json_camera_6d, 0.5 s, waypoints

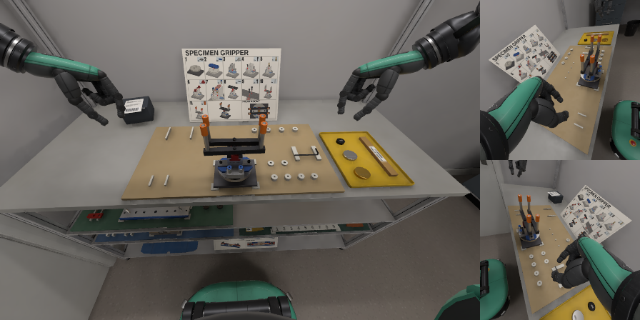R 265 -116 384, -24 81 53, -74 -50 44, 11, tips 15 29 124, 15 65 126, 7 44 74, -10 40 66, -21 40 59. L -294 -101 365, 25 80 54, -68 55 -49, 11, tips 15 -29 125, 15 -65 125, 7 -43 74, -10 -40 66, -22 -39 60. Base. Head -3 40. Camera 455, 1 -67 -75
{"right": {"position": [0.265, -0.116, 0.384], "rotation": [-0.627, 0.289, -0.724, -0.742, -0.504, 0.442], "gripper": 0.011, "thumb": [0.015, 0.029, 0.124], "index": [0.015, 0.065, 0.126], "middle": [0.007, 0.044, 0.074], "ring": [-0.010, 0.040, 0.066], "little": [-0.021, 0.040, 0.059]}, "left": {"position": [-0.294, -0.101, 0.365], "rotation": [0.691, 0.246, -0.679, -0.678, 0.546, -0.492], "gripper": 0.011, "thumb": [0.015, -0.029, 0.125], "index": [0.015, -0.065, 0.125], "middle": [0.007, -0.043, 0.074], "ring": [-0.010, -0.040, 0.066], "little": [-0.022, -0.039, 0.060]}, "base": [0.000, 0.000, 0.000], "head": [-0.052, 0.696]}

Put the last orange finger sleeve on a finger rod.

{"done": true}
